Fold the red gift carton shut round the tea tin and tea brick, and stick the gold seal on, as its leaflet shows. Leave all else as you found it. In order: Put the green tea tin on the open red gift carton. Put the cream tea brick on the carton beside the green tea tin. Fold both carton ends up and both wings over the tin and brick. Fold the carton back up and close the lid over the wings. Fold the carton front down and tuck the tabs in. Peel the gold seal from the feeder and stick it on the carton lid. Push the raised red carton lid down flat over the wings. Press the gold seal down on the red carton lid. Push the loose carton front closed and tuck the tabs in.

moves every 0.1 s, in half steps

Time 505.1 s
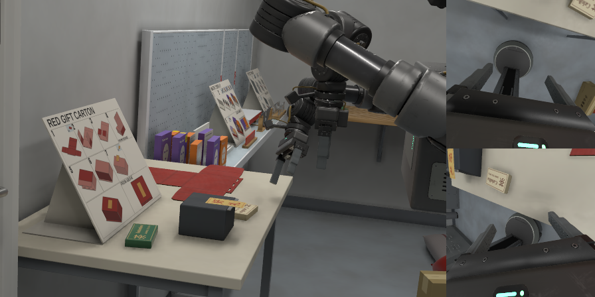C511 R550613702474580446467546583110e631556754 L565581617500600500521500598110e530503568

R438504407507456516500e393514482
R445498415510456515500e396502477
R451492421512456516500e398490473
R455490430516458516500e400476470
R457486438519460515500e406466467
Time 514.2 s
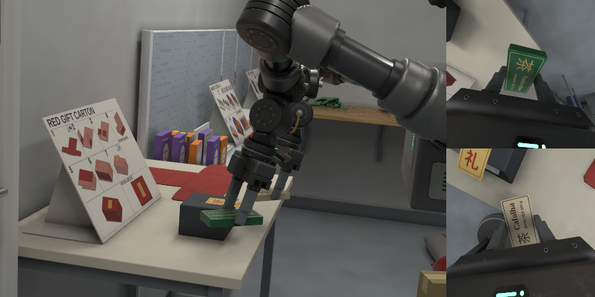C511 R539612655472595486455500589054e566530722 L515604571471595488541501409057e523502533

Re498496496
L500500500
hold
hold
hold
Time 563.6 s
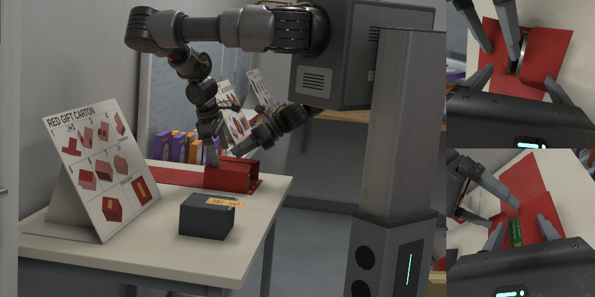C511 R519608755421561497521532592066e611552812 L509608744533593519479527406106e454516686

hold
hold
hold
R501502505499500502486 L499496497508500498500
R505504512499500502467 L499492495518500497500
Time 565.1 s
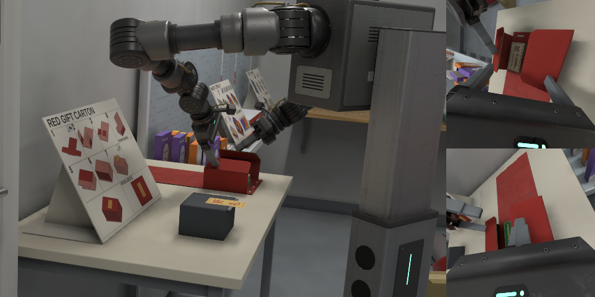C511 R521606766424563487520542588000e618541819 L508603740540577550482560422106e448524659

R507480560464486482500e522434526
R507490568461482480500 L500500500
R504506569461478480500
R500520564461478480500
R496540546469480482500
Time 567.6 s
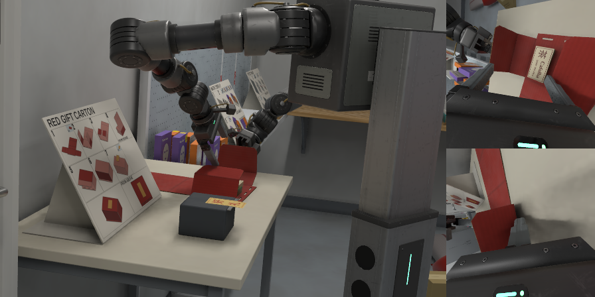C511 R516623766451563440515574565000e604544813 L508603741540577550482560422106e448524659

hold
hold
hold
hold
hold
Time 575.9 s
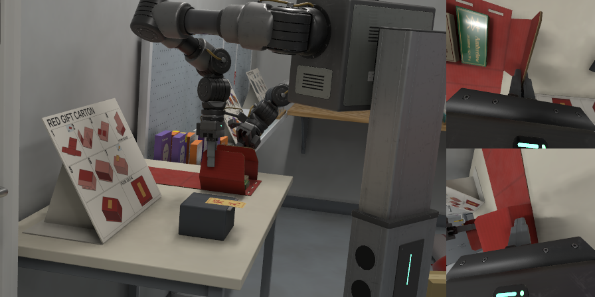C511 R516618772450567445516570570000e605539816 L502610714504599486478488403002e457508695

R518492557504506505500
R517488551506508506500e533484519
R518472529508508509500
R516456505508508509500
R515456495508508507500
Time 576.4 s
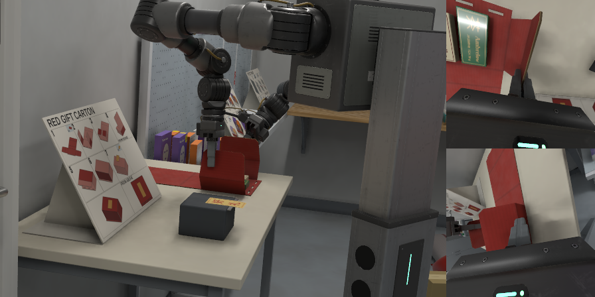C511 R521611780442567453516566573000e616534821 L502610714504599486478488403002e457508695

R510462494506508506500
R505476496504504505500 L500500500
R502488497
hold
hold
hold
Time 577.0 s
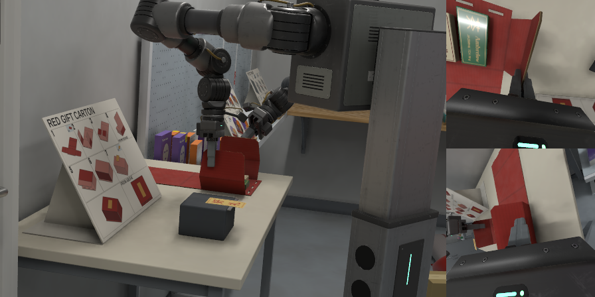C511 R522606779439566456516564575000e620532823 L502610714504599487478488403002e457508695

hold
hold
R500500493502502501500 L501498510504500498515
R501502487502504504500 L504498521510500494526
R501502482502504504500 L506498526511500493500
R499502481502504504500 L507496527512500491532
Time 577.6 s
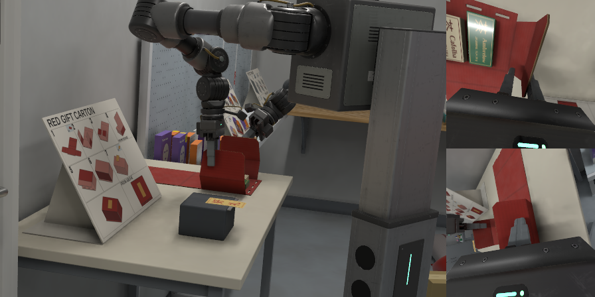C511 R522606776437566459517563575000e620533823 L503609718508599493477495403032e456509693

R497502485502504504500 L507496527513500489500
R498502487502502504500 L506496526513500489517
R499502490504502505500 L507494527513500489500
R499502490504504505500e498502499 L506494529513500489515
R498502487504506505500e498504499 L507494532513500489500
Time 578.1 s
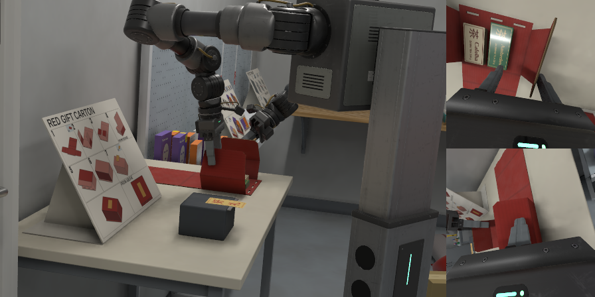C511 R522607773433564463517562577000e620535822 L505608726518598504477508403071e453510687

R497500485506506506500 L507494532513500489516
R497502482510506506500 L506494534512502486500e495502485
R497502482514508508500 L507494536512502486514e494504483
R497504477517508510500 L507496536513502489500e497514489
R496506475519510511500 L510500536513502489507e498516492
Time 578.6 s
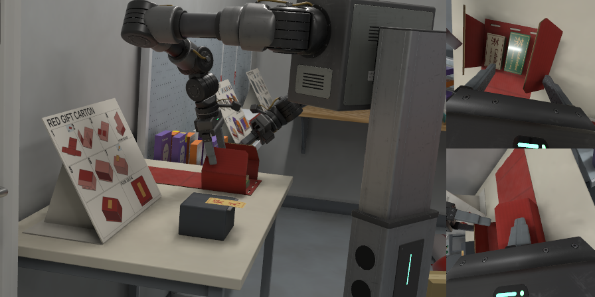C511 R520608768426563476518553583000e620539821 L507606735529595515478522405106e452512683

R494510474524510514500 L508502535510500490500
R496512475529510514500 L506506529508500493500
R499512478527508509500 L506508522
R500512484523504504500 L505510512
R498508492515502502500 L501508505
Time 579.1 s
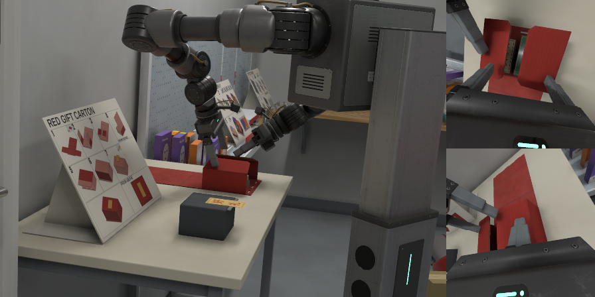C511 R520611763421560494520535591000e617549816 L508608741532593519478527406106e452515684

R499504495509502501500 L501504503
hold
L500502500
R500500500
hold
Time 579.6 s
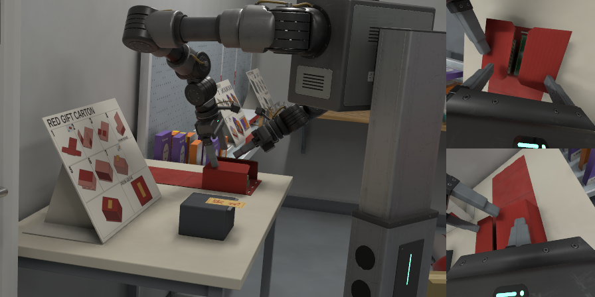C511 R520611762420560497521533592000e616551815 L508609741532593519478527406106e453516684

hold
R501500505 L502504501495500501500
R502500513 L501508503488500505500
R502500517 L502510504485500505500
R503500515 L501510503485498505500
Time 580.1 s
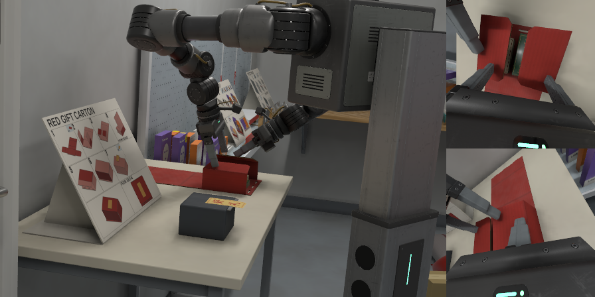C511 R520611765420560497521533592000e617550816 L509610742530595511478518404106e455515690

R502498508 L501512503483498506500
L501512503482500508500
R500500500 L501514503480500507500
R500500500503500499500 L501512503481500505500
R496492491511500497500 L501508503488500505500
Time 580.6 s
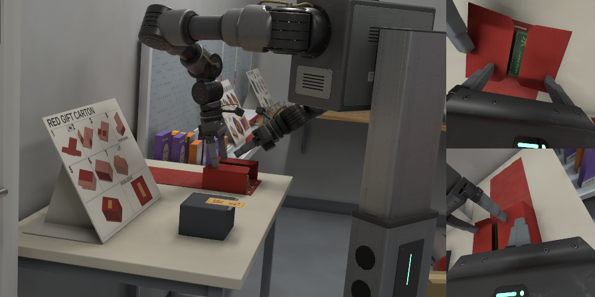C511 R520611766421561498521531593000e618550816 L509613742524597495478500402106e461514702

R491484479518498497500e458486492
R486488460521494496500
R487494446523490497500
R487500442521488496500
R488500445518488497500e444502473
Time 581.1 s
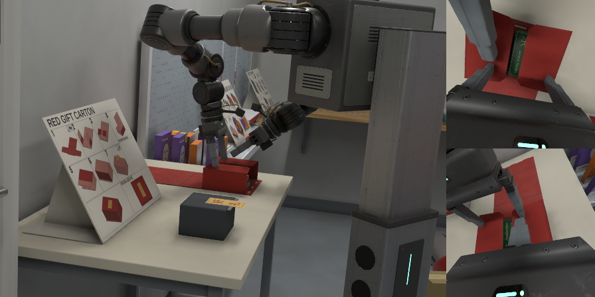C511 R517609753423563503514512598000e605549811 L509613742523597494478499402106e462514703

R489500452515488497500e450500474
R492500461513490498500e462500478
R494500474510494499500
R496500486
R500500493
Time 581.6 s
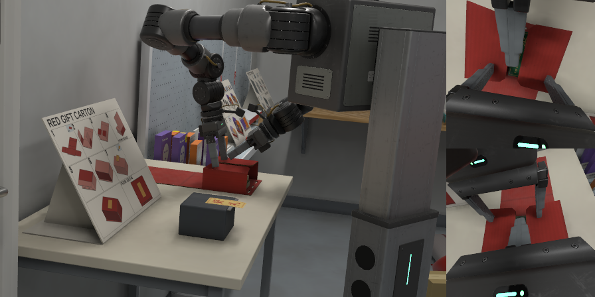C511 R515609746423564504509504600000e596549807 L509613742523597494478499402106e462514703

R501500498
hold
hold
hold
R496510500503506499500
R493522500503512499500
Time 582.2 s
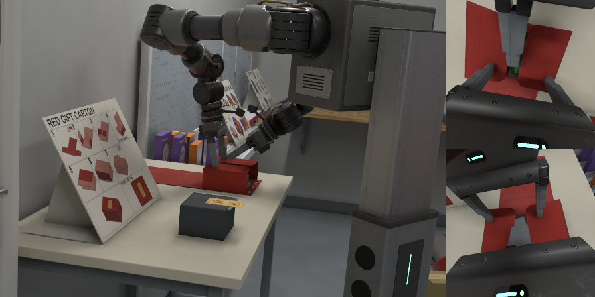C511 R515610746424564507512503599000e596550806 L509613742523597494478499402106e462514703

R493526500504514500500
R494524506505514499500
R496516511503510499500
R497510512
R494514506500502500500
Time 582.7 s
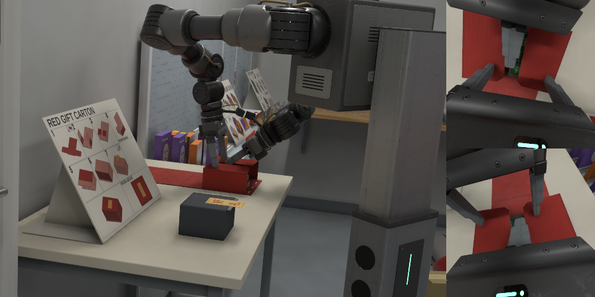C511 R513615748425564515520500598000e594554802 L509613742523597494478500402106e462514703

R489522496
R481530493500502500500
R479534497e477504480
R486530501500502500500
R494520503
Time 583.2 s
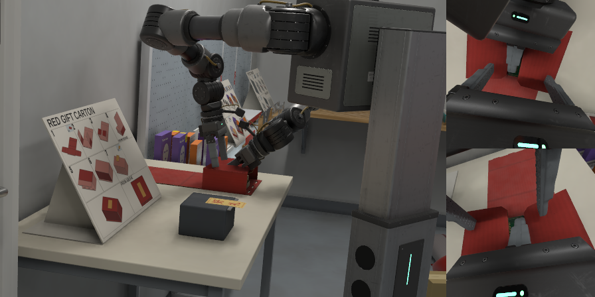C511 R509623747425564517522500598000e589555798 L509613742523597494478499402106e462514703

R499518502 L500500500
R500514500 L499498502
R503516499 L492482509
L476468521500496500500
L448474530500476500500
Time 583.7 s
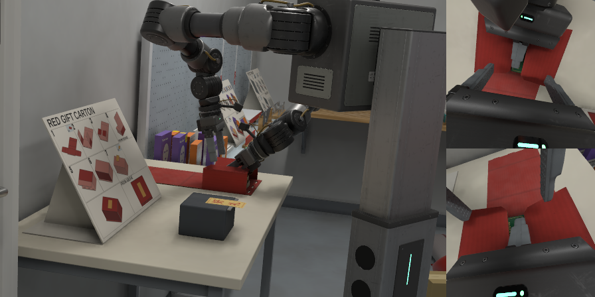C511 R509623747424563517522501598000e589555797 L506609745523597495481500402106e462511703

L424490535499454502496
R501516503502500497500 L410506531499440502500e481504473
L406516527496434502495
L407522525496434502500
L409524526498434503500
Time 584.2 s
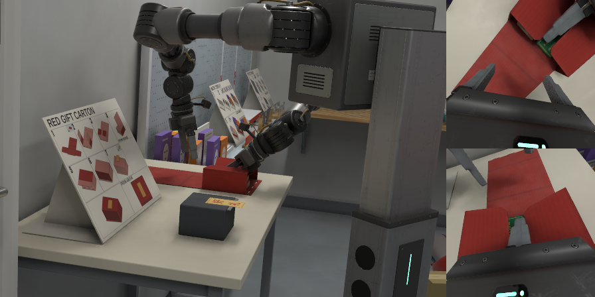C511 R509623747424563517522500597000e588555797 L482611753521598505537497407101e458513697

L408524528498432503500
L407522525496432502496
L407522525497434501500
L409522526497436501500
L408524523497434501500
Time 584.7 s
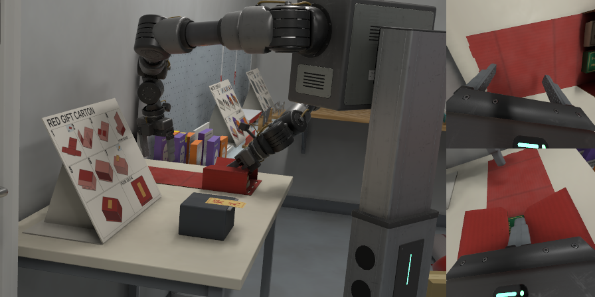C511 R509623747424563517522500597000e588555797 L458617760514598513584495446097e458521696

L413520524497438501500
L434518518497452501500
L455512513499468502497
L474508508499482502500
L485502505500490500500
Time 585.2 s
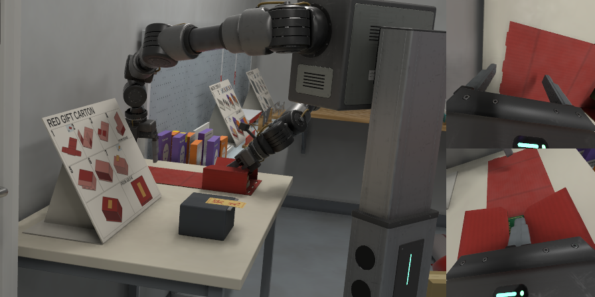C511 R509623747424563517522500597000e588555797 L445620763509598516597495477097e463526701

L495502504
L498502503
hold
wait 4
L496502502
hold
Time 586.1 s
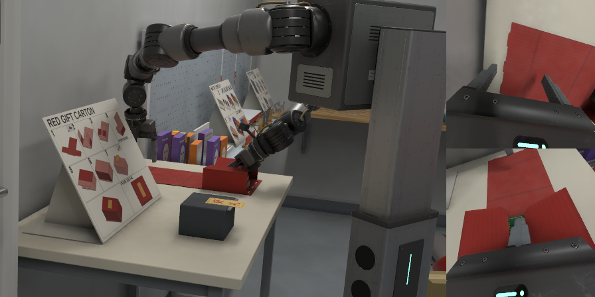C511 R509623747424563517522500597000e588555797 L444620763509598516597495478094e463526702

hold
hold
L499520502
L501536503
L501540503
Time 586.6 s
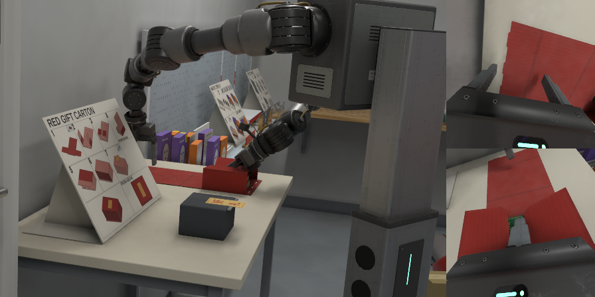C511 R509623747424563517522500597000e588555797 L445624763509598516597494478094e465529703

L500534504499500502500
L499528502
L500520500
L504510500
L510506499
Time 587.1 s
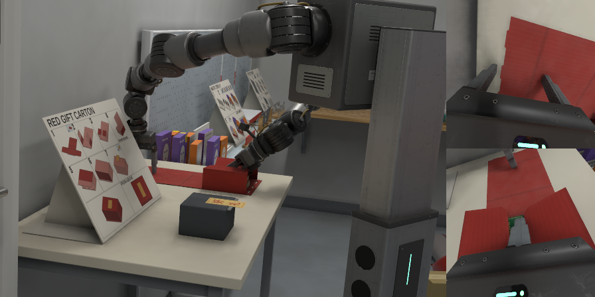C511 R509623747424563517522500597000e588555797 L445629763508598516597496478095e467533705

L513504498
L514502496
L510496499
L504488500
L505476499e485476489
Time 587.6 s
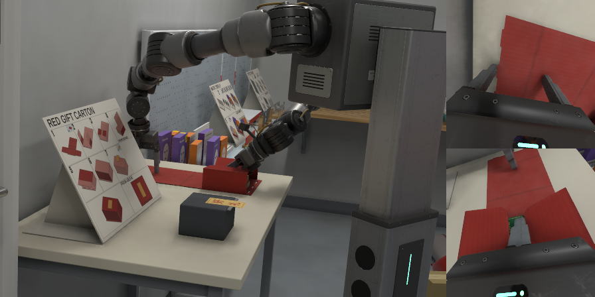C511 R509623747424563517522500598000e588555797 L447628763508598516597496478095e465532702

L507462500
L510450499
L513440498
L517432498
L523428497
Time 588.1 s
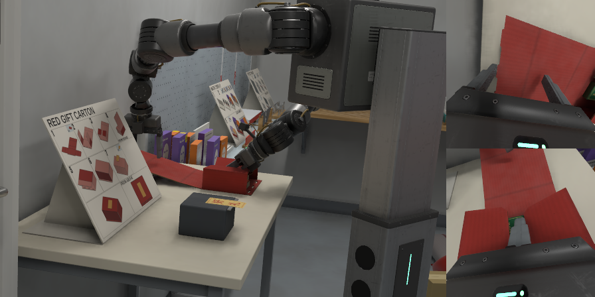C511 R509623747424563517522500598000e588555797 L449614763507599516597496478095e460522698

L528428495
L534430494
L536432493e488458477
L541434493e489456482
Re504508498 L546438492
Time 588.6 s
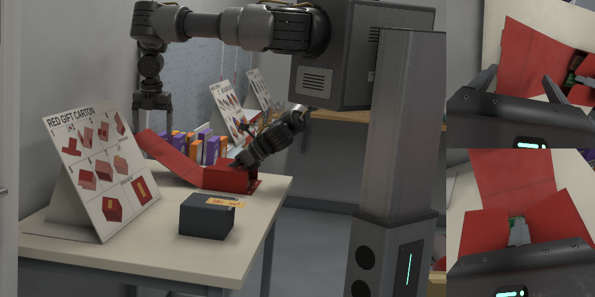C511 R509623747424563517522500597000e588555797 L456595761507599516598497478095e456510692

L549442491
L548452493e495466488
L542462492e497466489
L528480495e498478492
Le499492497
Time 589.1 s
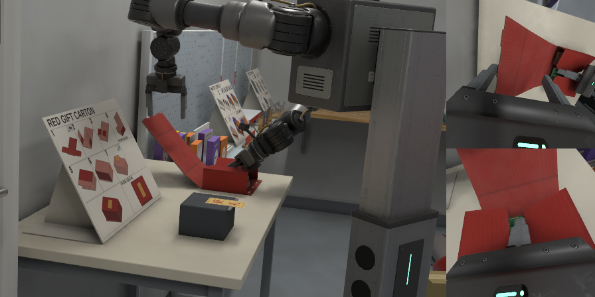C511 R509623747424563517522500597000e588555797 L465583759506599516598497478095e455501689

hold
hold
L491524504
L473544507
L454568512
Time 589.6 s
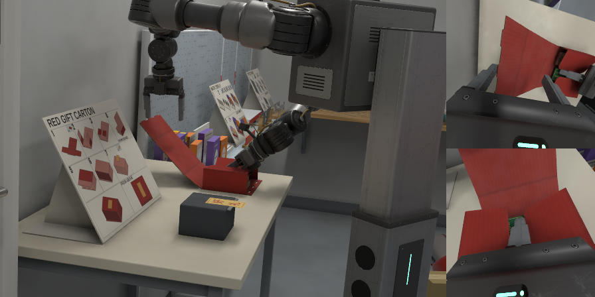C511 R509623747424563517522500597000e588555797 L462586759507598516597497478095e455502690

L443588515
L440602516
L444606514
L451608509
L461608508
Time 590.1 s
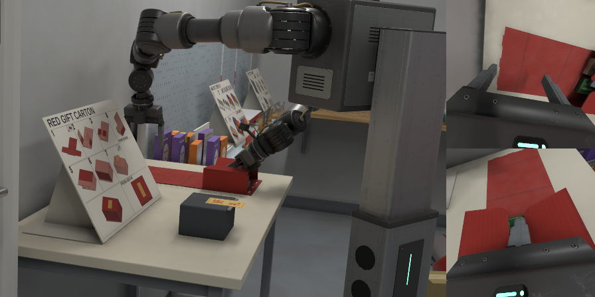C511 R509623747424563517522500597000e588555797 L448611763509598515597495478094e460519699

L475596507
L488574505
L495552501
L499532502
L504516500
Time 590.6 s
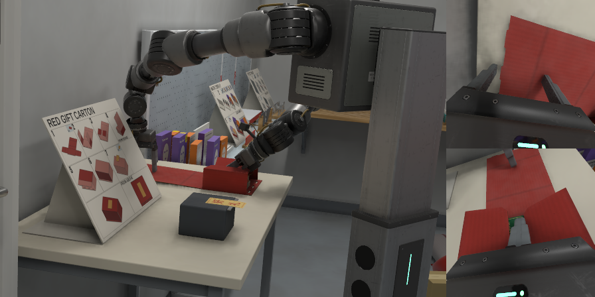C511 R509623747424563517522500597000e588555797 L445629763509598515597495478094e466531705

L508508498
L510504499
L510500499
L508490498e489484491
L505478499499500497500e489474491
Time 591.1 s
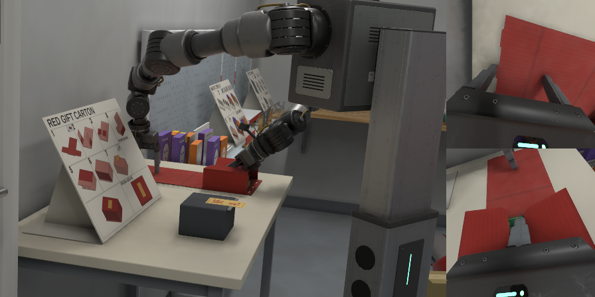C511 R509623747424563517522500598000e588555797 L447628763508598516597496478095e464530702

L508458498499500495500
L513440498500500493500
L520424498497500489500
L525416496497500485500
L531412495497500482500
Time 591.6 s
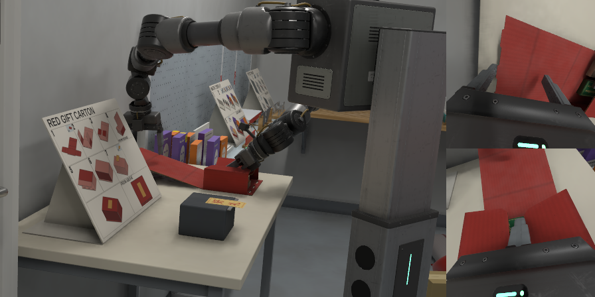C511 R509623747424563517522500598000e588555797 L450611762513598515597490478095e460519699

L538416494496502479500
L544416491494502478500
L551416492494500478500
L559418490493500475500e498452492
L563420488494502474497e497448489
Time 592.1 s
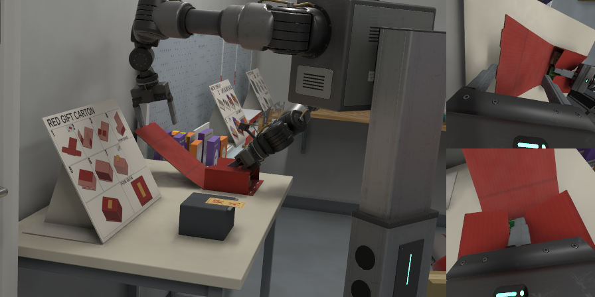C511 R509623747424563517522500597000e588555797 L461589760530595511594473479094e457506695

L576430484495502476500e493462480
L589446482495500481486e486470469
L600462479496500486500
L603472478498500492490
L601474477496502495500
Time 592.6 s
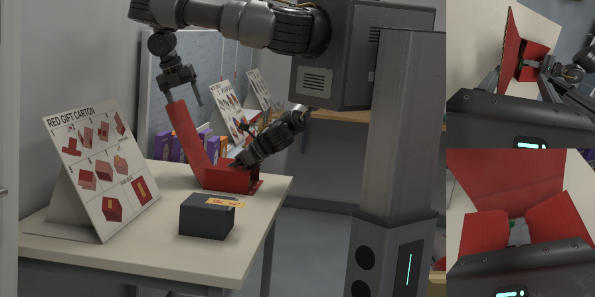C511 R509623747424563517522500597000e588555797 L485575754543590508589460480071e454500688

L600474475492504498491
L602480476492504498500
L603490478491504495500e510504522
L599504481488504493500e513510533
L593514482485506489500e516520539
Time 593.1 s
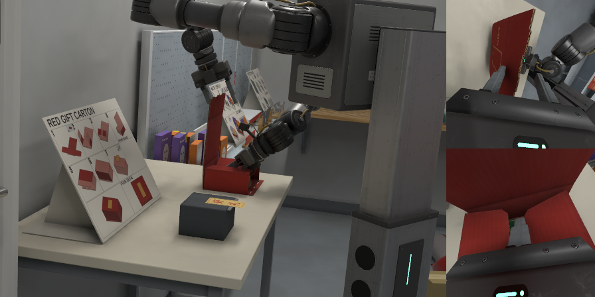C511 R509623747424563517522500597000e588555797 L512571747545590499588456480062e456501692

L589524482488504481500e512540528
L579530483492502477500
L564534486496502479500
L543530490496500486500
L525520496498500492500
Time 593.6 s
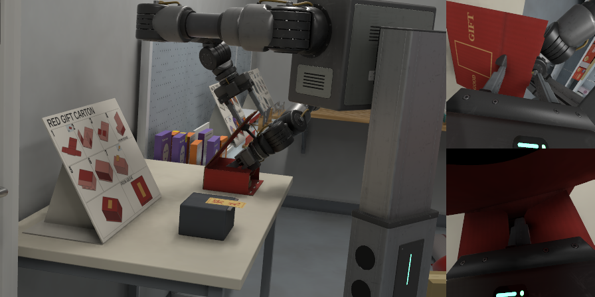C511 R509623747424563517522500597000e588555797 L531578743557582492580442482062e458512697

L513512498499500495500
L504506500
hold
L499502502
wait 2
R509502501500498496500 L512508500
